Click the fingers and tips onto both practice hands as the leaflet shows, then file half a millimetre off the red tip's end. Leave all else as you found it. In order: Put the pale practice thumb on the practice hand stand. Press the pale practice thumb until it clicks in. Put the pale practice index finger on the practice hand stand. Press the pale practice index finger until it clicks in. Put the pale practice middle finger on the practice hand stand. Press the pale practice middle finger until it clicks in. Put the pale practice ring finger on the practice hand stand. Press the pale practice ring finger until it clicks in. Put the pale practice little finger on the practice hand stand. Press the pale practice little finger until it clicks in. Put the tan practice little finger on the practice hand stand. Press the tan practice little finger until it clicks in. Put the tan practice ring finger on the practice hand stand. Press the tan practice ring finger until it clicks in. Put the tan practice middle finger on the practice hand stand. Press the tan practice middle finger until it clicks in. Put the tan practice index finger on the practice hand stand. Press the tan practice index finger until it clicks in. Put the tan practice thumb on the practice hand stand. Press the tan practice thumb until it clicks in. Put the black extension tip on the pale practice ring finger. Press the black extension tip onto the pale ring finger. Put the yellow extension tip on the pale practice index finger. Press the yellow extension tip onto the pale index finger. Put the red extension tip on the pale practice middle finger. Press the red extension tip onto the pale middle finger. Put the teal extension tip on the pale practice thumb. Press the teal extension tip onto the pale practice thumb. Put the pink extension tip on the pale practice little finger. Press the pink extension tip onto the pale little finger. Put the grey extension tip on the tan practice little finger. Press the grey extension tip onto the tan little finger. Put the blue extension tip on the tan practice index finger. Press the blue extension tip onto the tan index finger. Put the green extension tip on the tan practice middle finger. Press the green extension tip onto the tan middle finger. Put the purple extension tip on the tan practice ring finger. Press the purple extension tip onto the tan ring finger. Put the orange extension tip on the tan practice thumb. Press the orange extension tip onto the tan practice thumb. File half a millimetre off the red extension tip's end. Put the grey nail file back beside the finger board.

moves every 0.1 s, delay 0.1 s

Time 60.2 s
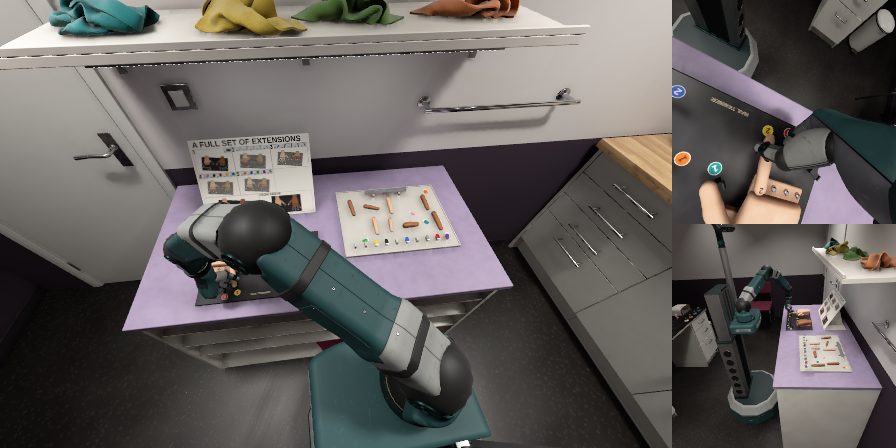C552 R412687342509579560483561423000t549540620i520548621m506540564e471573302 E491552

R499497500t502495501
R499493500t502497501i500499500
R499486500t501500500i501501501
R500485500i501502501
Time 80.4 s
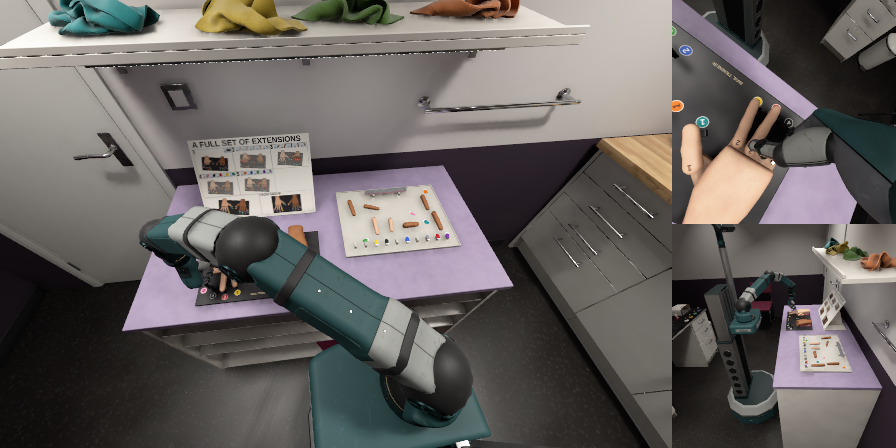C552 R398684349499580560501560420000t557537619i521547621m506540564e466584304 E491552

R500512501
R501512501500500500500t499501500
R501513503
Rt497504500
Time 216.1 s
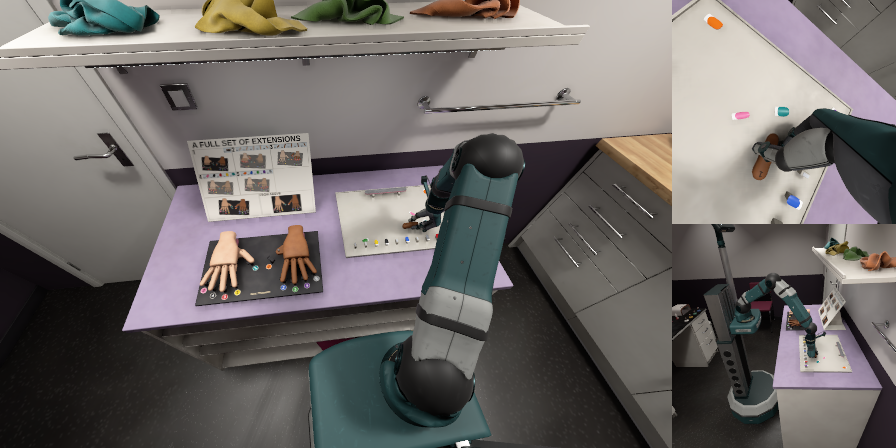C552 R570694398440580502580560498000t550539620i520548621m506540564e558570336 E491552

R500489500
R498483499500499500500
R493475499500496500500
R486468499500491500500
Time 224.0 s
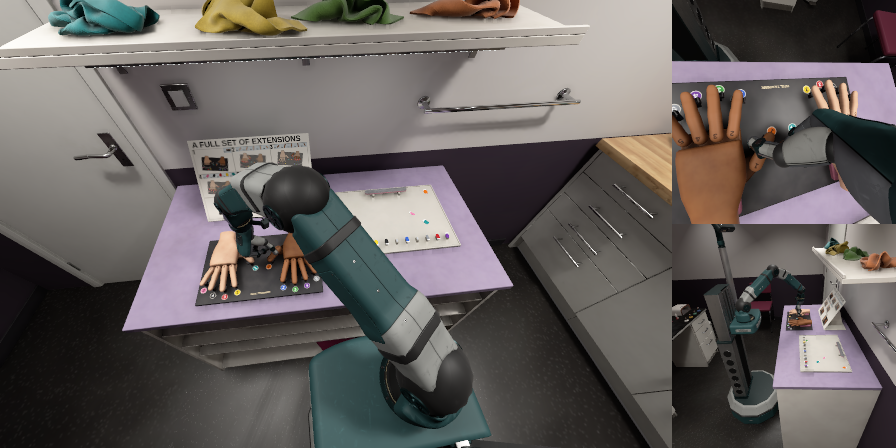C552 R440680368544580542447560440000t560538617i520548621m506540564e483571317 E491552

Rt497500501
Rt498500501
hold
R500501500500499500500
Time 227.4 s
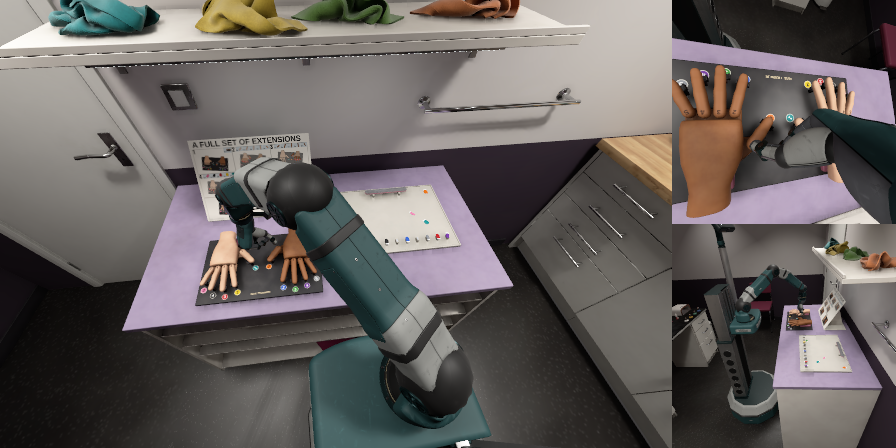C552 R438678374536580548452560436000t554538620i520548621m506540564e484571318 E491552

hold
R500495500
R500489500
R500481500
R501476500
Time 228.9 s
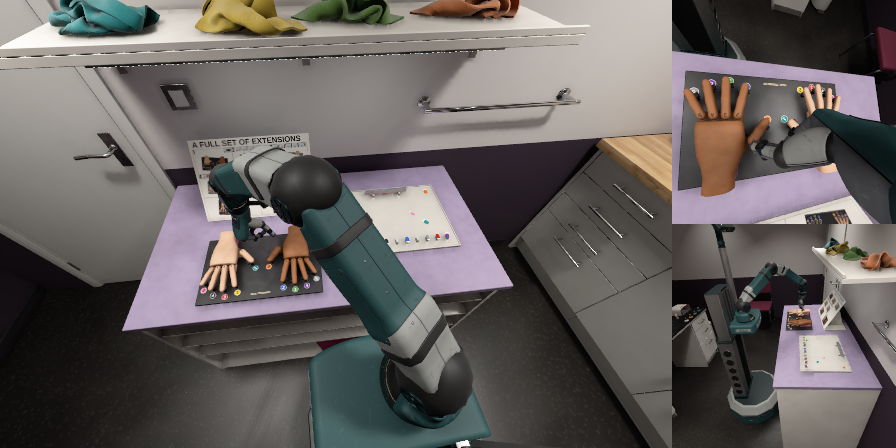C552 R438667374536580548452560436000t554536620i520550622m506540564e487566316 E491552

Rt468461502i496539501m500501506
Rt477471498i496528496m500503507
Rt487481496i497516496
Rt492491497
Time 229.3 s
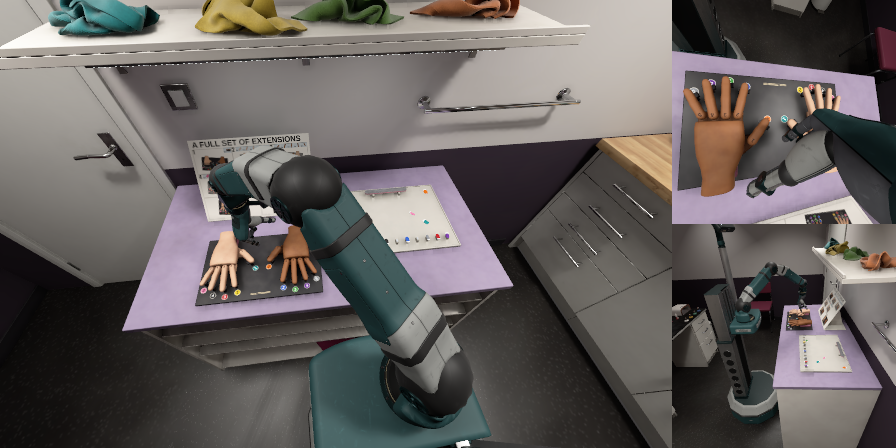C552 R438667374536580548452560436056t523497626i516594627m506542571e487566316 E491552

hold
Ri500504499
hold
hold
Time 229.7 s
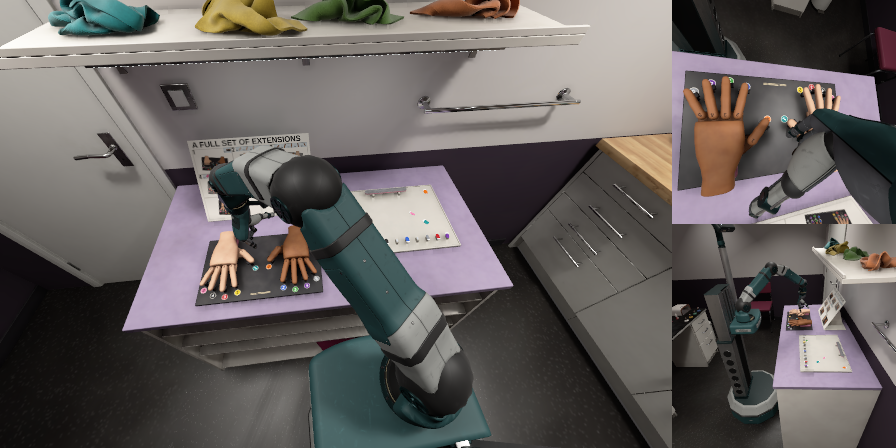C552 R438667374536580548452560436072t516488623i515605624m506544574e487566316 E491552

R511500500500503500500t499516501i500489501
R525500500501506501500t499518499i500484500
R544499500502512502500t500516495i500485496
R560499500502518502500t500512488i500486486
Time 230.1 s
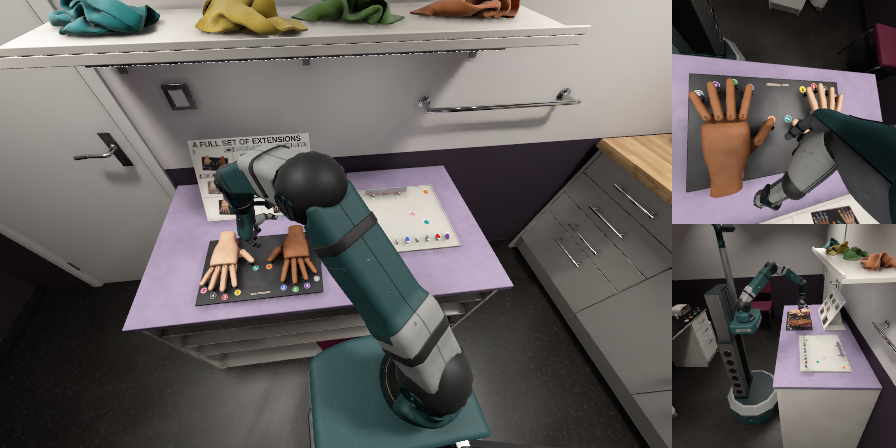C552 R446667374538580547447560440049t515503623i515591624m506544574e493561315 E491552

R569499499502523503500t501511485i501488484
R573499499503526503500t501512488i501490488
R574499499503528503500t501509494i501495497
R575500499503530504500t500506497i500496499m500500499
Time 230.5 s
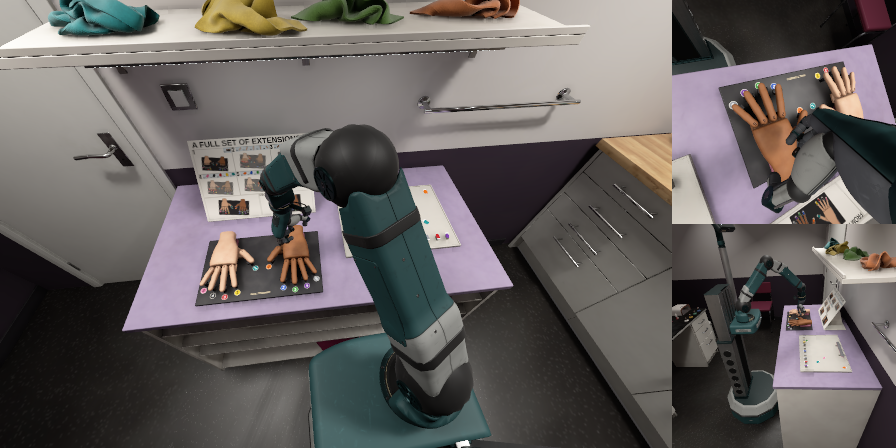C552 R472667374548580537430560461029t516516609i516577608m506544574e505552312 E491552

R575500500504531504500t500503499i500495499m500499500
R576499500504532503500
R576499500504532503500i500498500
R577499500504533503500t500504499i501494498m500500499
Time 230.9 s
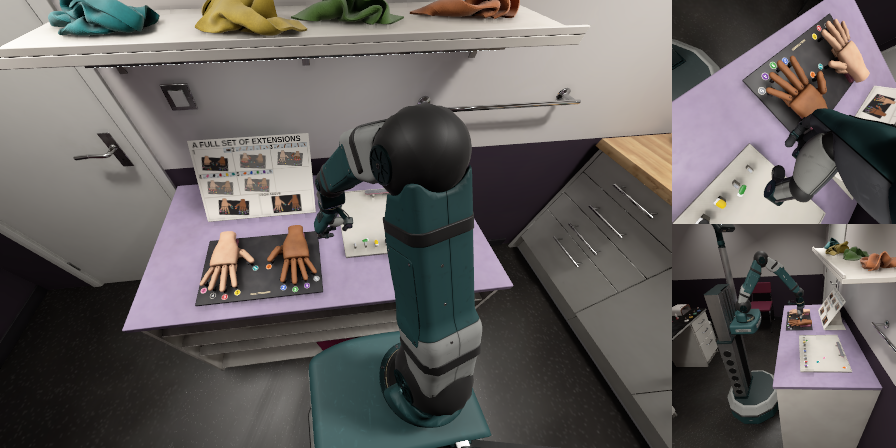C552 R504667372556581517417557500020t516522606i517571607m506543574e520545308 E491552

R578499500504534503500t501513496i502486494m500500497
R579500500504535503500t501500501i500501501m500501500
R579500500505535503500
R579499500506535503500t500493502
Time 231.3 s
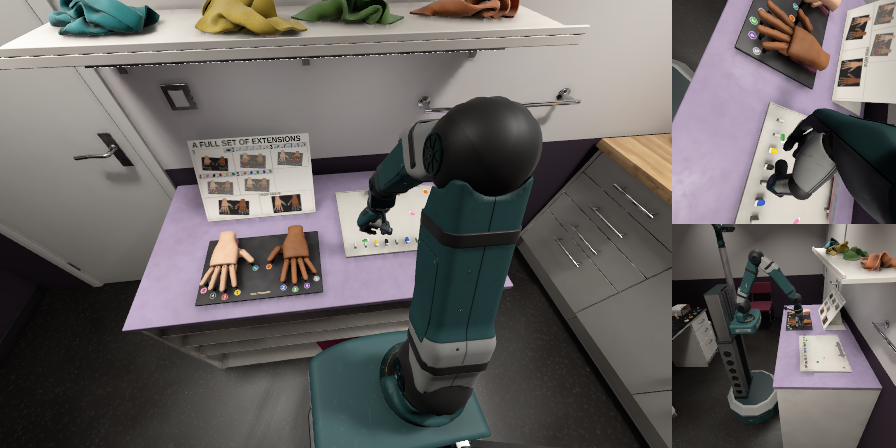C552 R540667371553584491429550549011t517528605i518565606m506543573e536542305 E491552

R579499497506534502500m500500501
R578499492506533502500
R574499482506533502500
R570499470506533502500
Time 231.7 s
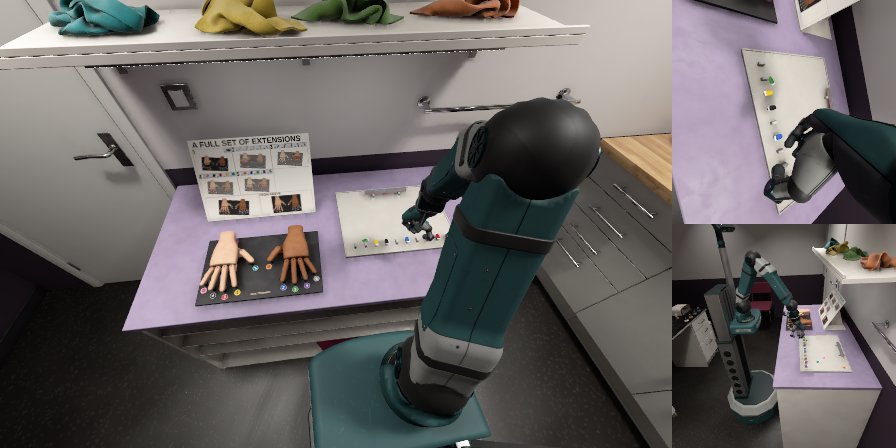C552 R570667368540588474461542582019t517523606i517570608m506544574e547542303 E491552

R565499458506533501500
R561499450507533501500
R560500446507534500500
R560500445507534500500
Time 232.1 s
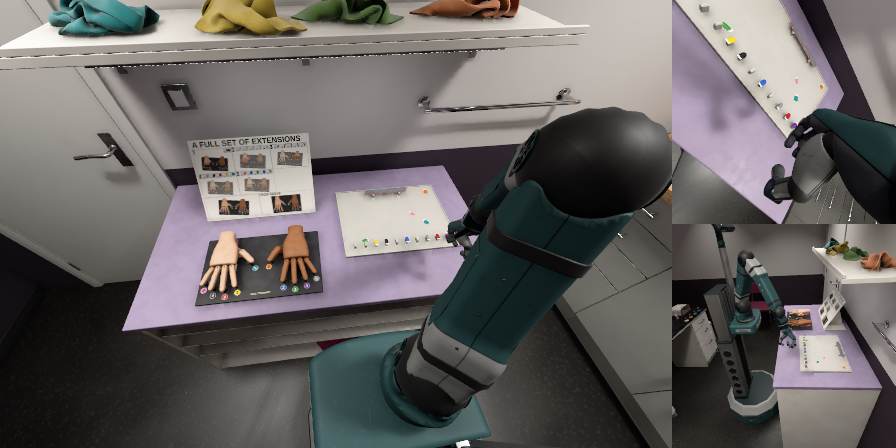C552 R592667352525591467500534594019t517523606i517570608m506544574e552540296 E491552

R560499445507534499500
R559499444507534499500
R559499443507534499500
R559500443507533498500
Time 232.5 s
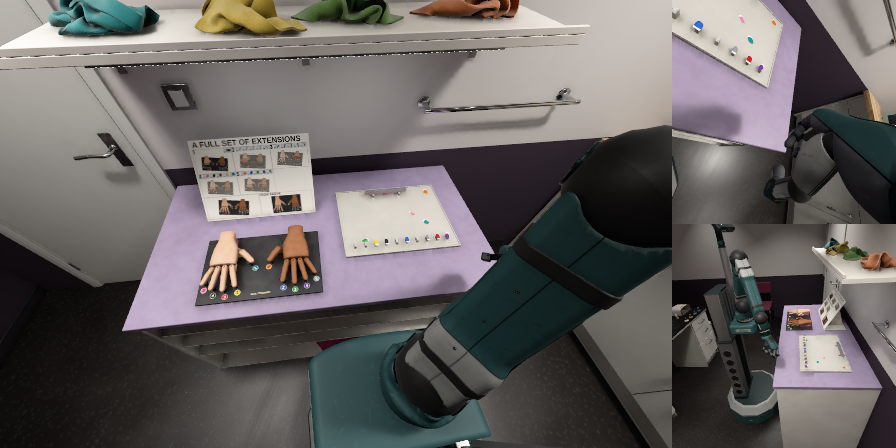C552 R615667331507595469546524585019t517523606i517570608m506544574e558539288 E491552

R559500443507532497500
R558500442507531497500
R557499442507529496500
R557500443507528496500
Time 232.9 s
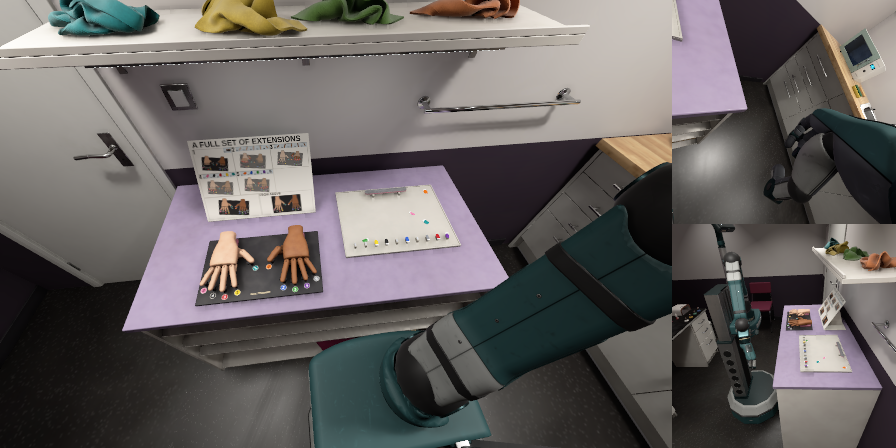C552 R641667306496598481585514552019t517523606i517570608m506544574e570542280 E491552

R557500442507527496500
R556500443507525495500
R552500446507523495500
R547500451506519495500
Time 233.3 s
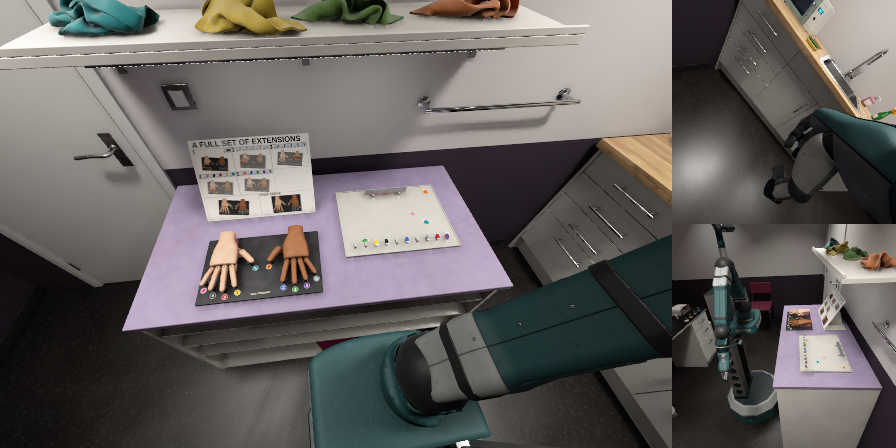C552 R661667286495600492598506520019t517523606i517570608m506544574e578546275 E491552

R539500459504514496500
R530500468502510497500
R521500479501506498500
R513500487500503499500
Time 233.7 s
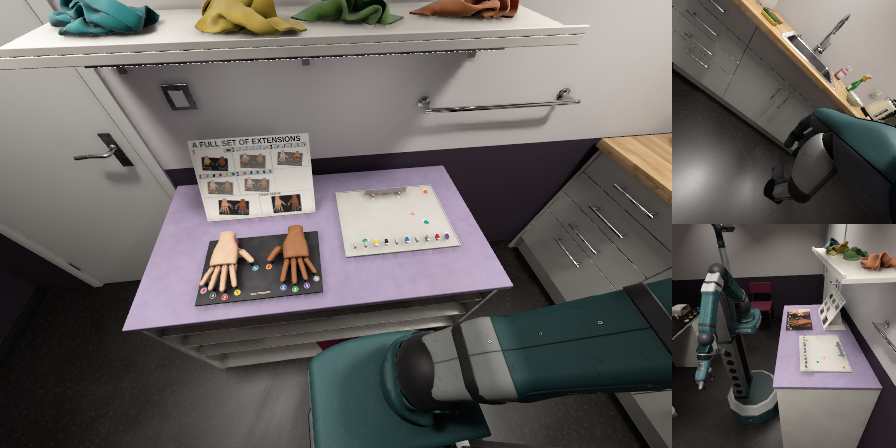C552 R678667270499600500600501498019t517523606i517570608m506544574e587552269 E491552

R506500493
hold
hold
hold
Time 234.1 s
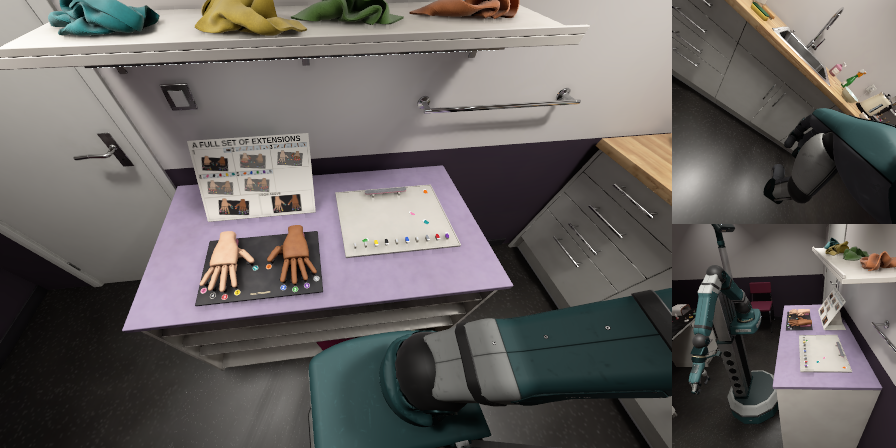C552 R681667267500600500600500495019t517523606i517570608m506544574e589553267 E491552

B496500500
B483500500
B468500500
B460500500
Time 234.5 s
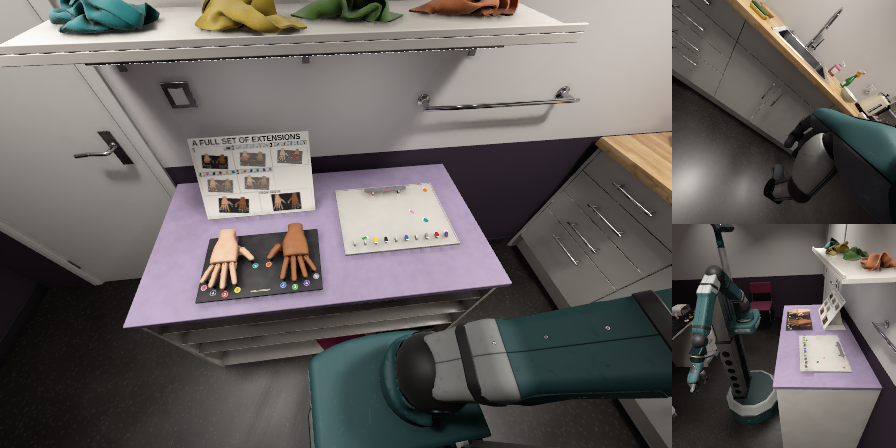C552 R681667266500600500600500495019t517523606i517570608m506544574e589553266 E491552

B462500500
B473500500
B488500501
B499500505
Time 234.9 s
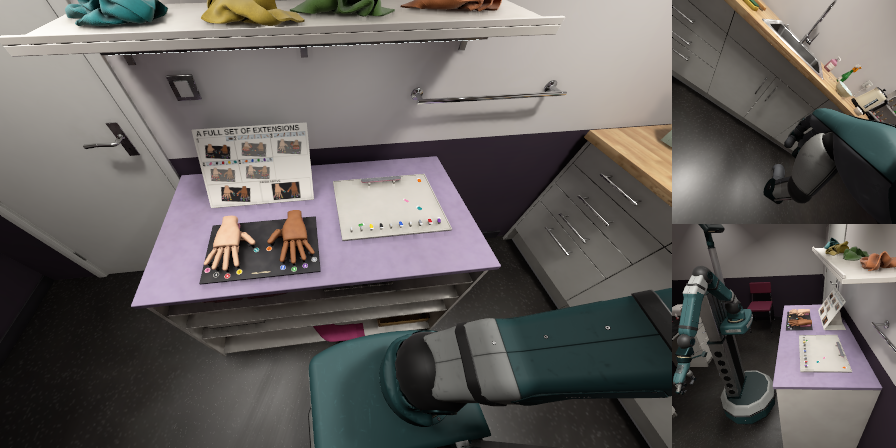C552 R681667267500600500600500495019t517523606i517570608m506544574e589553268 E491552

B501500511
B501500519
B500500526
R500500501 B500500533
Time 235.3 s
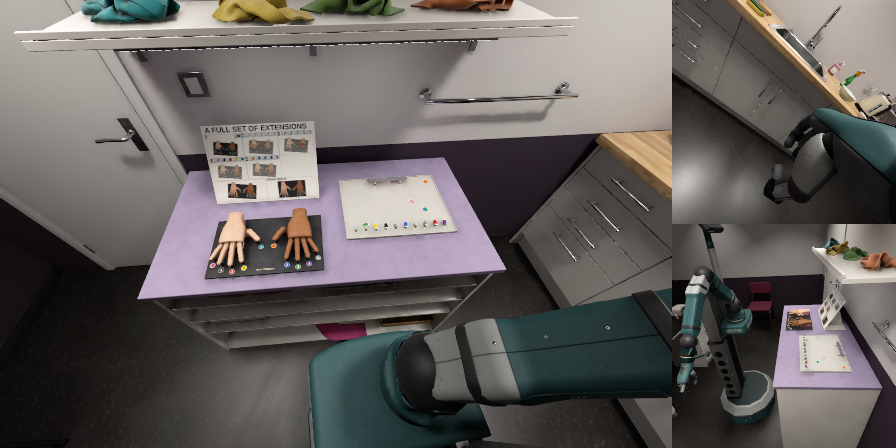C552 R681667267500600500600500495019t517523606i517570608m506544574e589553267 E491552

B500500539
B500500545
B500500551
B500500557
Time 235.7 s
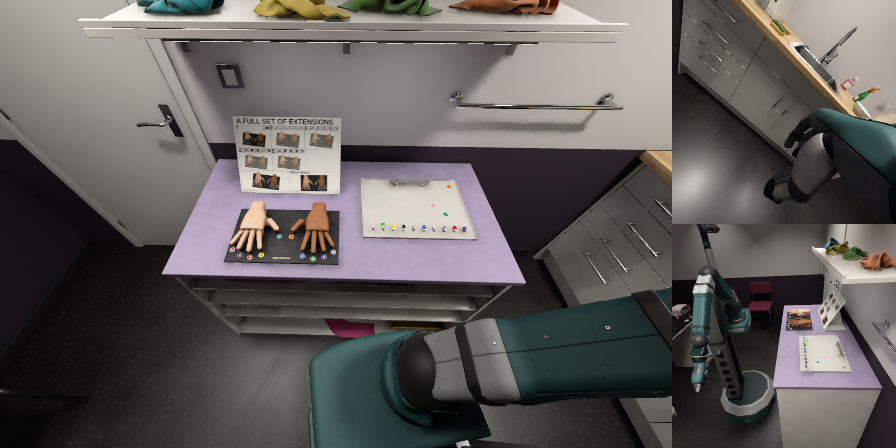C552 R681667267500600500600500495019t517523606i517570608m506544574e589553266 E491552

B500500562
R500499501 B500500566
B500500570
B500500574
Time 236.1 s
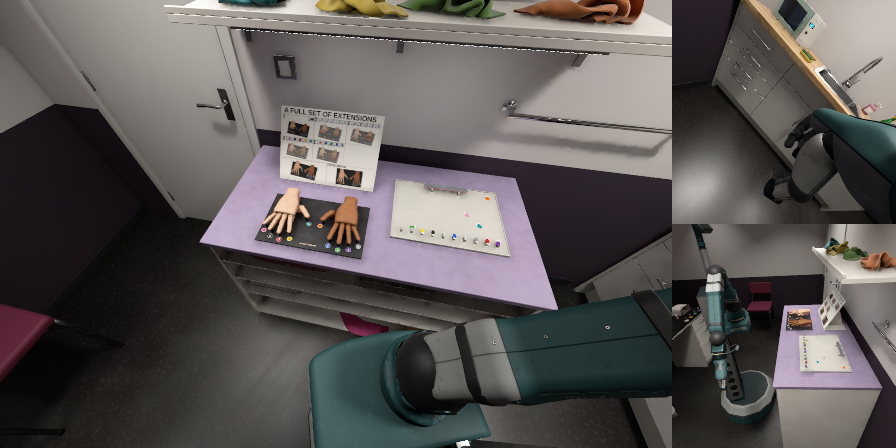C552 R681667267500600500600500495019t517523606i517570608m506544574e589553267 E491552

B500500578
B500500581
R499500501 B500500582
B500500584
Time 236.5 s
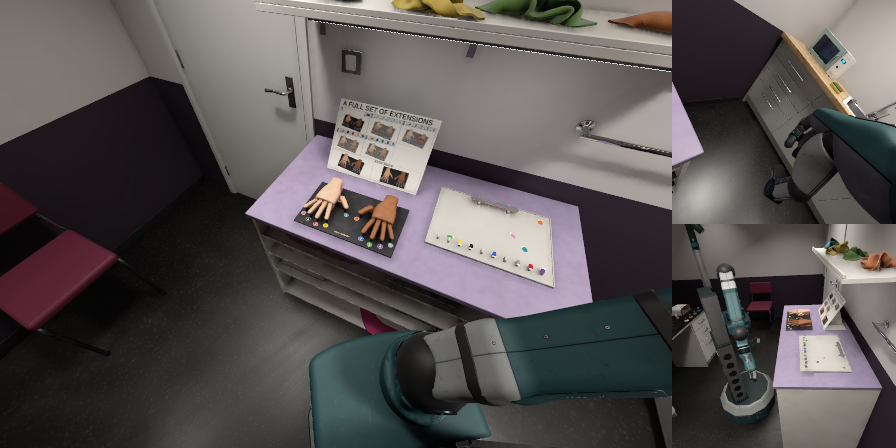C552 R681667267500600500600500495019t517523606i517570608m506544574e589553266 E491552

B500500585
B500500585
B500500585
B500500585
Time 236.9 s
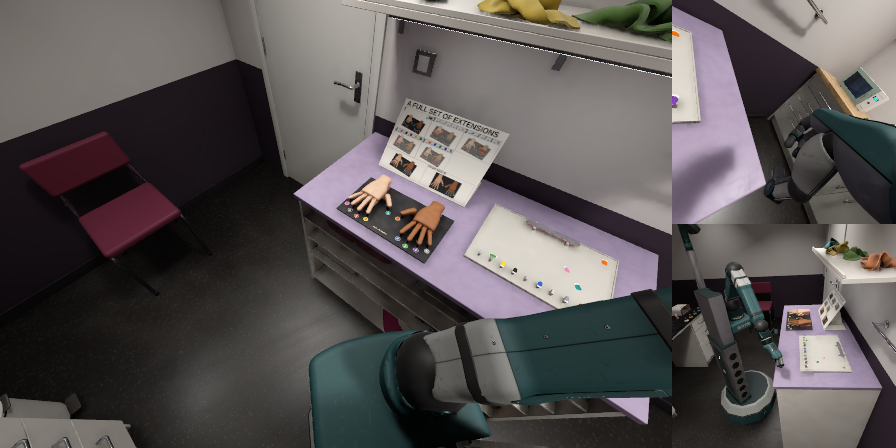C552 R681667267500600500600500495019t517523606i517570608m506544574e589553266 E491552

B500500583
R500500500500500500500 B500500580
B500500577
B500500575
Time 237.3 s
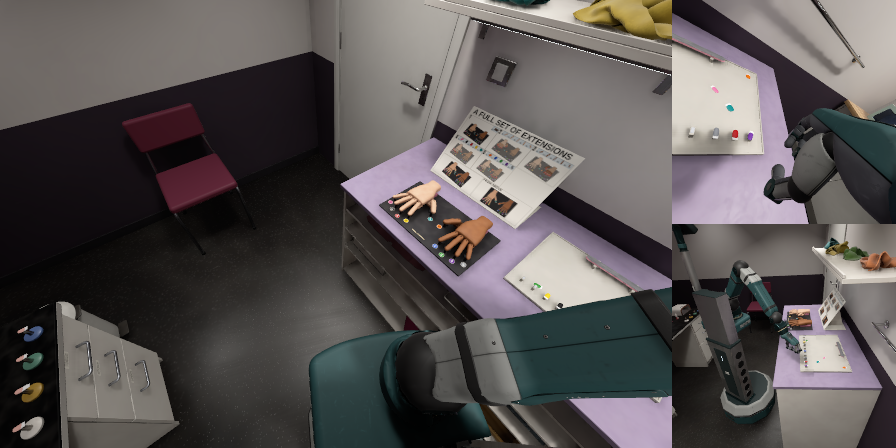C552 R681667267500600500600500495019t517523606i517570608m506544574e589553267 E491552

B500500571
B500500567
R500500500 B500500562
B500500556
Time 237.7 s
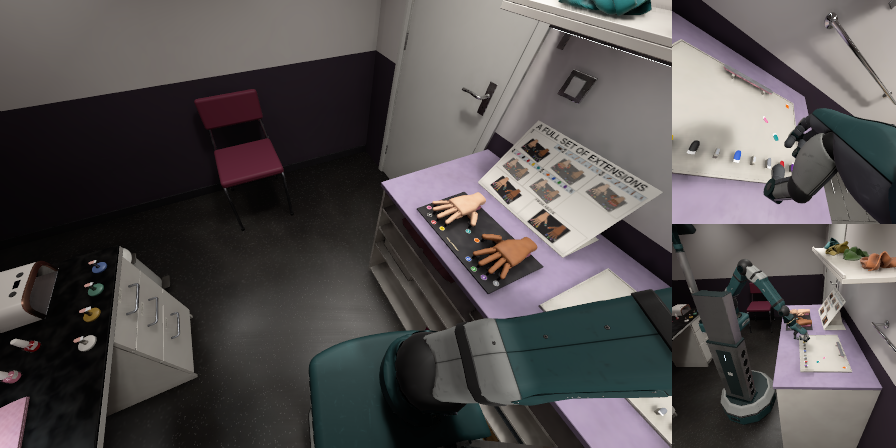C552 R681667267500600500600500495019t517523606i517570608m506544574e589553267 E491552

B500500550
R500500500 B500500545
B500500539
B500500533
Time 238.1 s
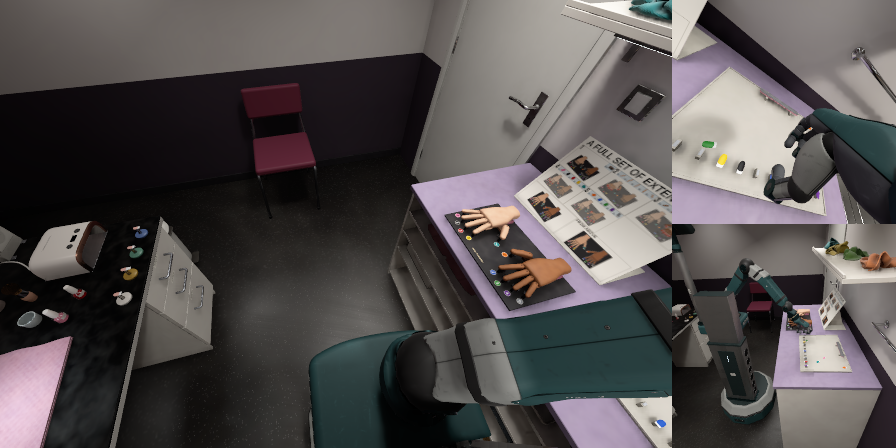C552 R681667267500600500600500495019t517523606i517570608m506544574e589553267 E491552

R500500500 B500500526
B500500518
B500500511
R500500499
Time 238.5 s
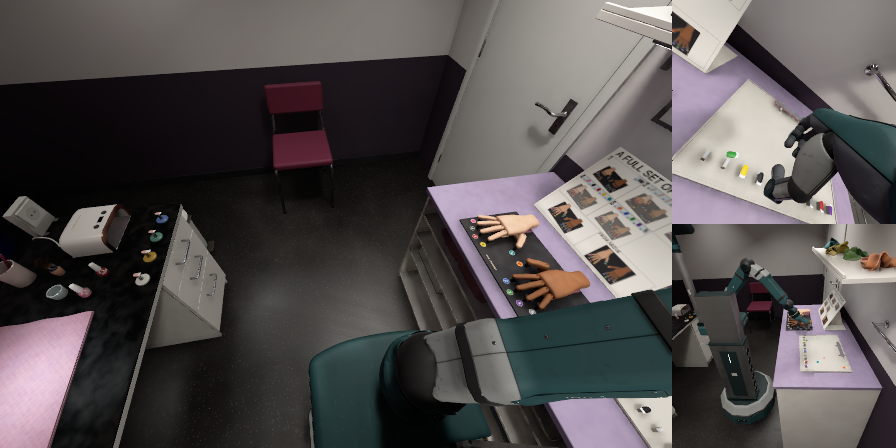C552 R681667267500600500600500495019t517523606i517570608m506544574e589553267 E491552

hold
hold
hold
R500508498498498500500
R500518495496495500500
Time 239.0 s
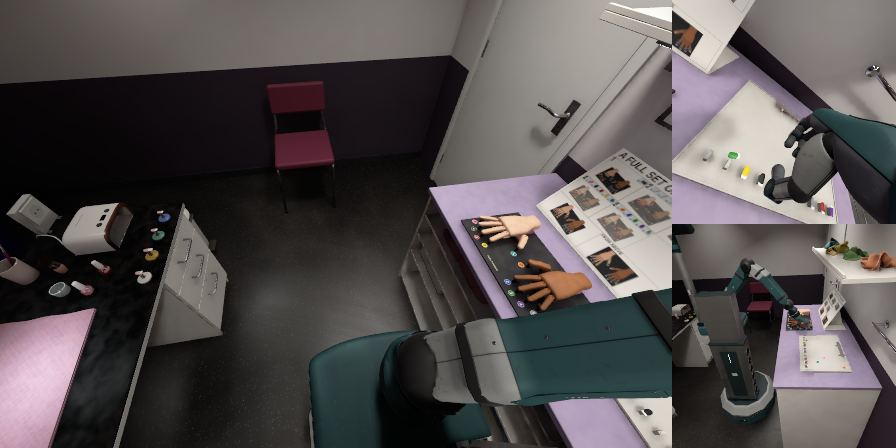C552 R681667266500600500600500496019t517523606i517570608m506544574e589554267 E491552

R500530491493492500500
R499537489491490499500
R499536489491490499500
R499529491493493499500
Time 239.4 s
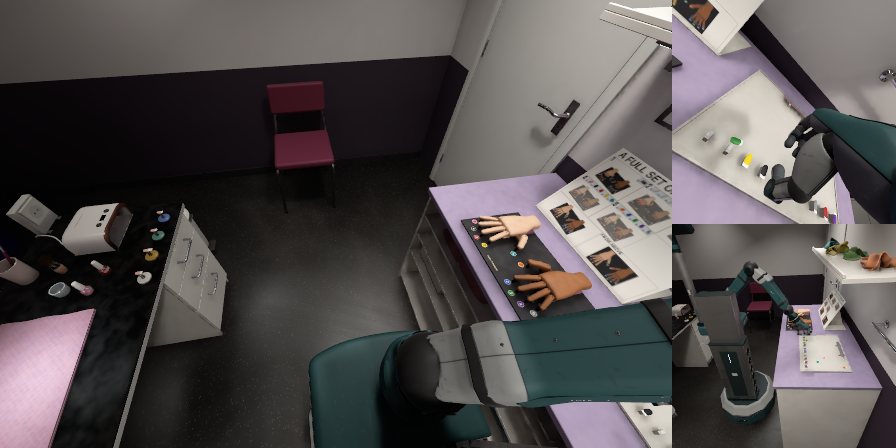C552 R681681262501599489600500508019t517523606i517570608m506544574e597561266 E491552

R500520494496496500500
R500512497498498500500
hold
R499501500
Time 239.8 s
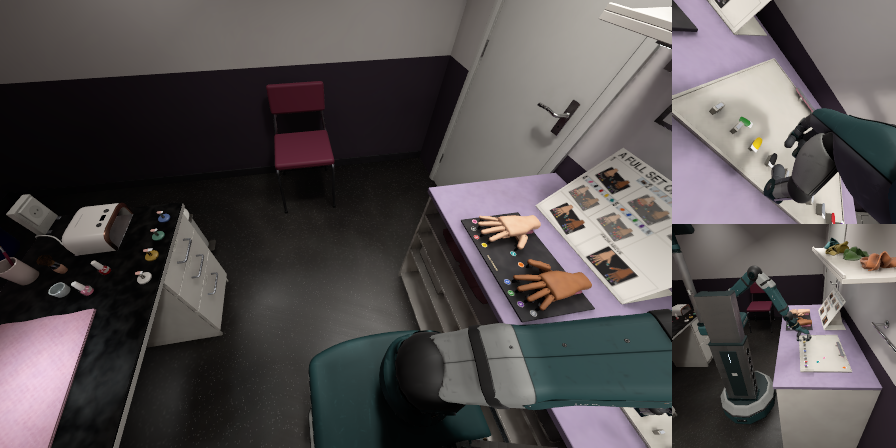C552 R681688260502599484599500514019t517523606i517570608m506544574e600565265 E491552

hold
hold
hold
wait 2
R501503503
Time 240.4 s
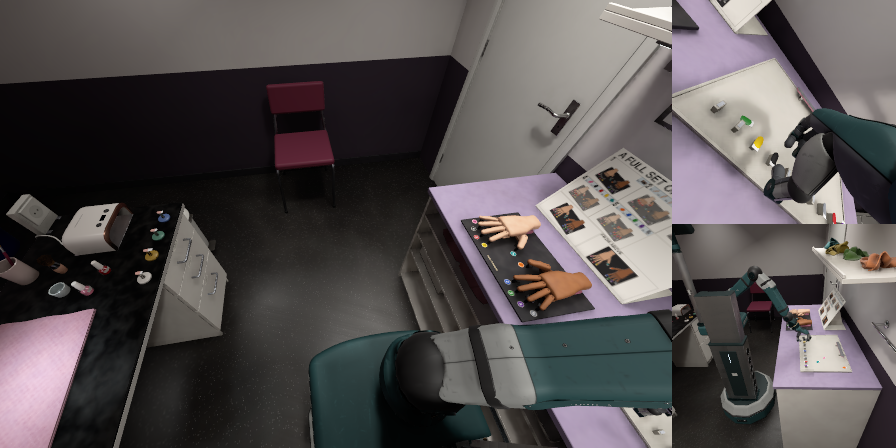C552 R681688260502599484599500514019t517523606i517570608m506544574e600565265 E491552

R502507507501500500500
R504512512
R505516515502499500500
R505516513
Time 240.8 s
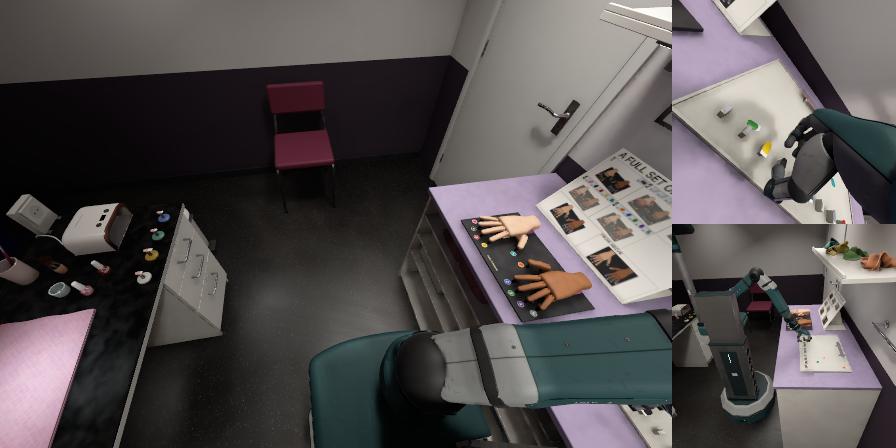C552 R682692264502599485599500514019t517523606i517570608m506544574e602567266 E491552

R503514509
R501509505501500500500
R500505502
hold
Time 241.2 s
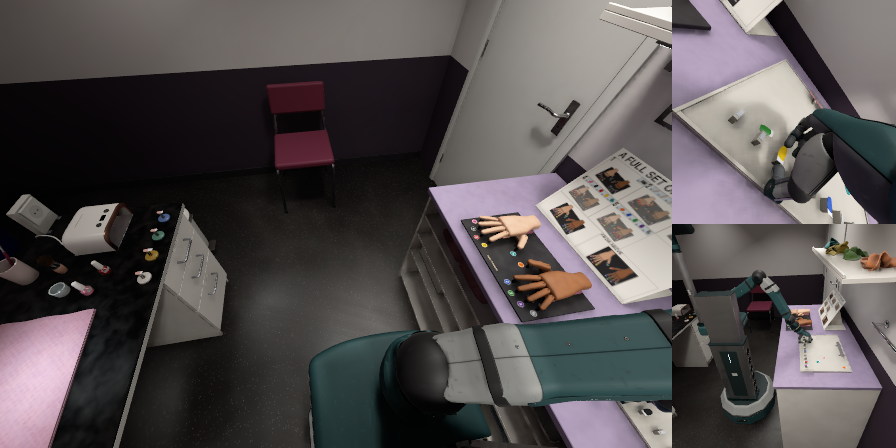C552 R683697267502599486599500515019t517523606i517570608m506544574e605571267 E491552

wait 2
Rt500505500i500495500
hold
Ri500495500
Rt500498500i501494500
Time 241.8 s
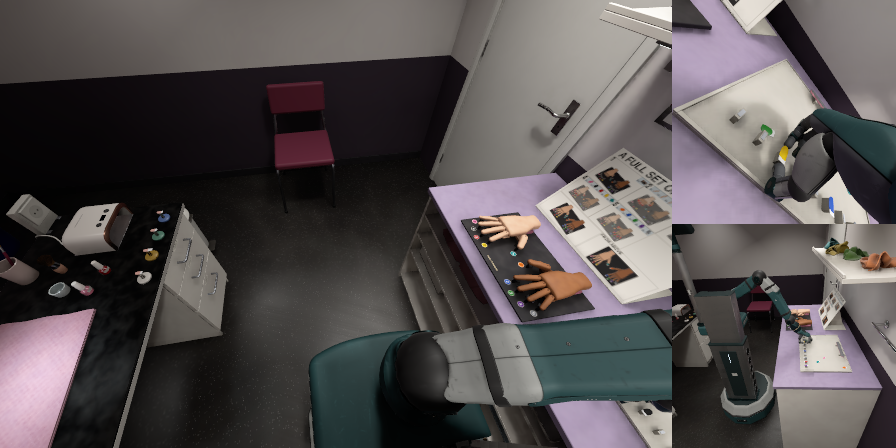C552 R683698267502599486599500515015t517526607i517567608m506544574e606572268 E491552

hold
Ri501494500
Ri501494500
Ri501494500
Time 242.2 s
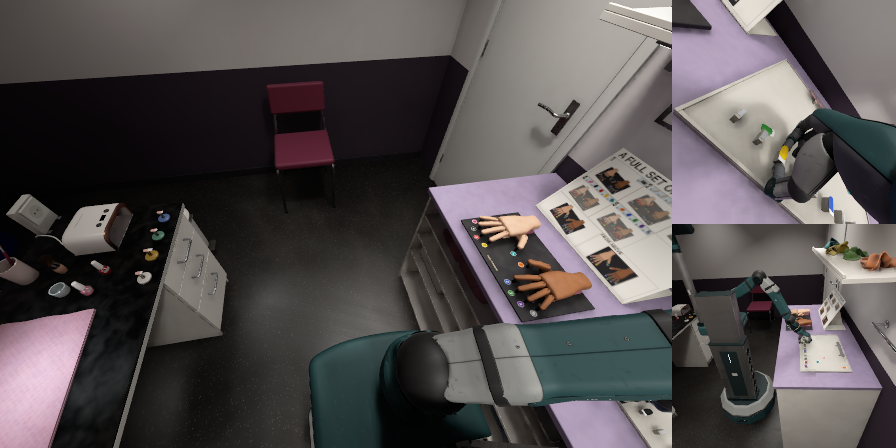C552 R683698267502599486599500515013t517524607i518561608m506544574e605572268 E491552

Ri501494500
Ri500494499
R500501500t500502500i500499499
Rt500502499i500500498m500500498
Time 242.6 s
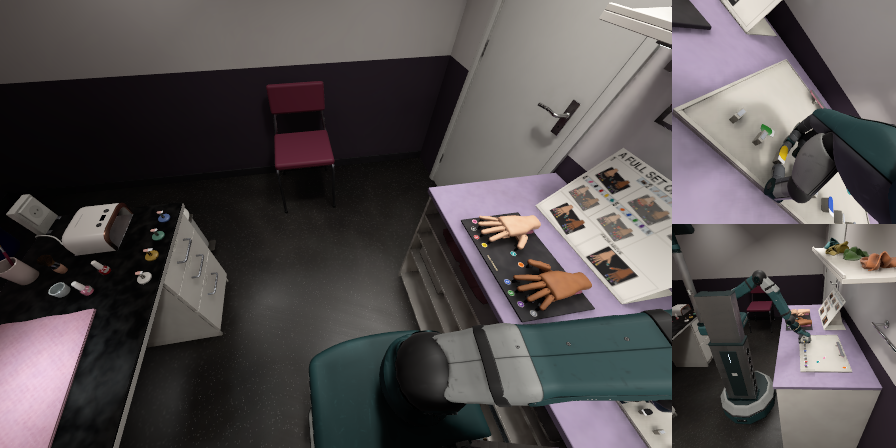C552 R683698267502599486599500515010t517524607i519554609m506544574e605572268 E491552

Rt500503499i500499499m500500497
Rm500500497
Rm500500497
hold
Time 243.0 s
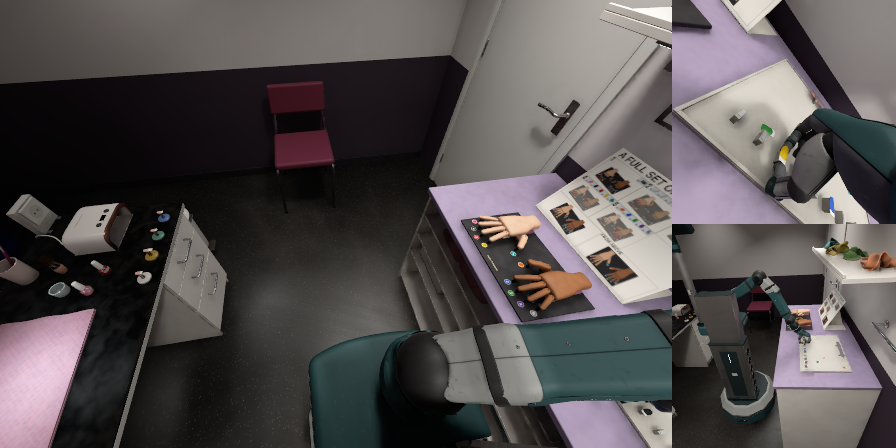C552 R683698267502599487599500515008t517526606i519554608m506544572e606572268 E491552

hold
hold
hold
hold
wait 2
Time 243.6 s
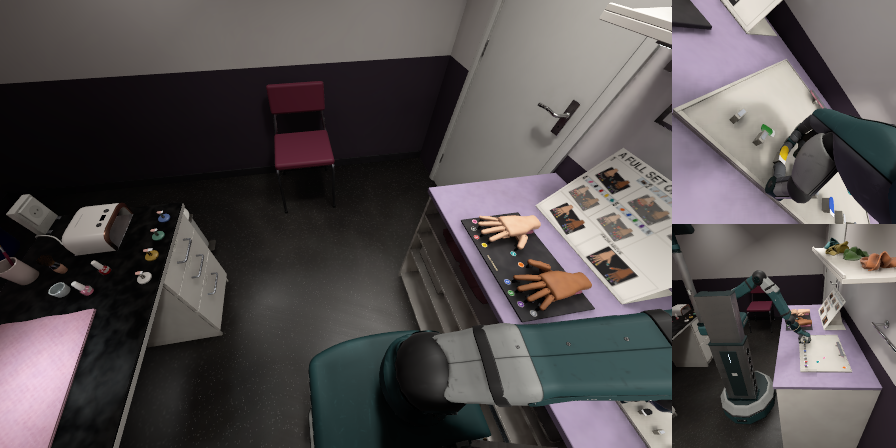C552 R683698267502599487599500515008t517526606i519554608m506544570e606572268 E491552

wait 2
Ri500499500
Rt499500500i500499500
Rt500498500i500502500
Rt500495501i500505500
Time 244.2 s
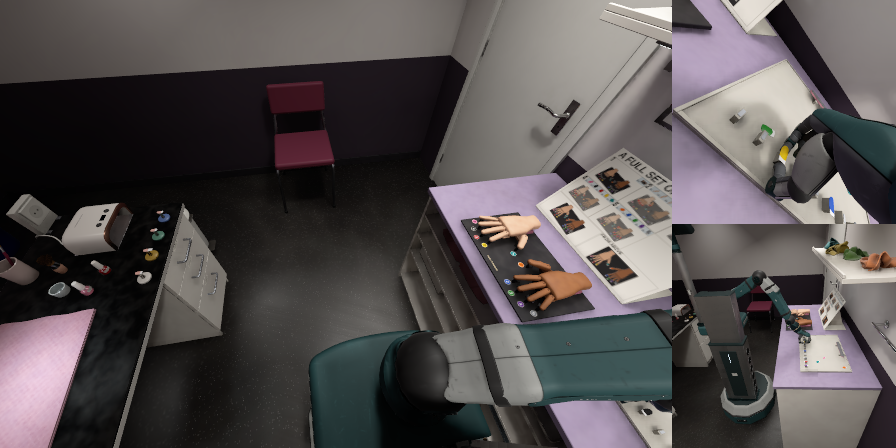C552 R683698267502599487599500515009t516526606i519554608m506544570e606572268 E491552

Rt499491501i498516499m500500501
Rt499492500i497518499m500500502
Rt500499499i498515499
Rt501503499i500504500m500500503
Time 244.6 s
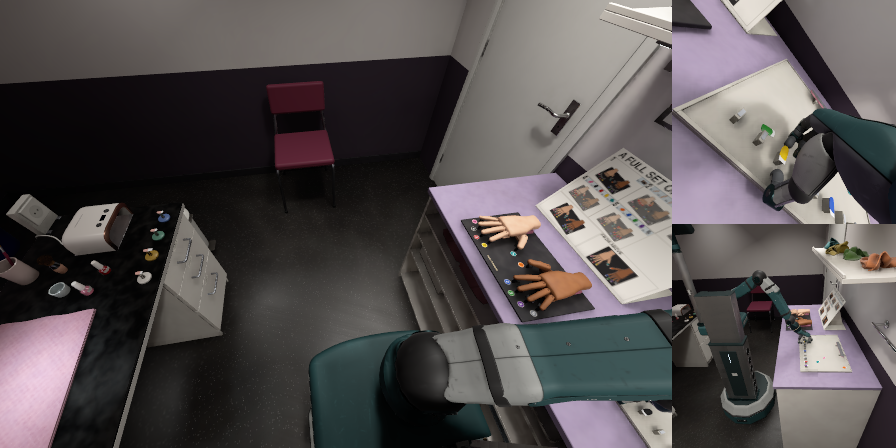C552 R683698267502599486599500515026t516517607i517573607m506544571e606572268 E491552

Rt501506500i500498501
Rm500500502
Rt500503500
Ri500499500
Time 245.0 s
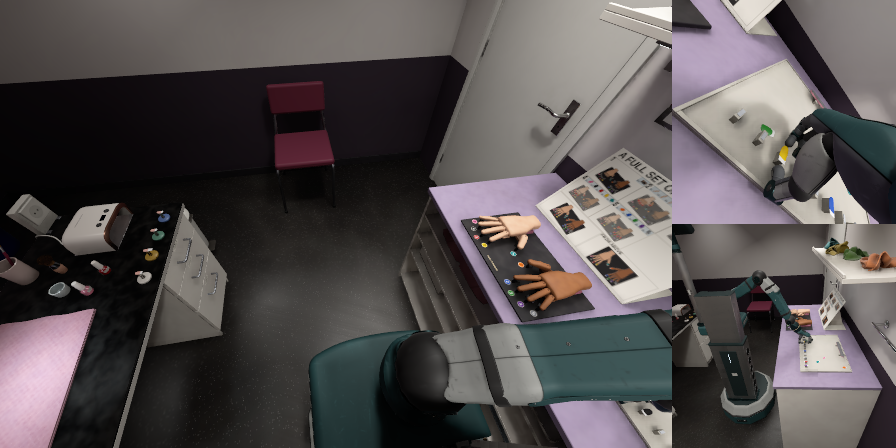C552 R684698267502599486599500515020t517523607i517571608m506544574e606572268 E491552

Ri500499500
hold
Ri500499500
R500498500
R500495500
R500490500
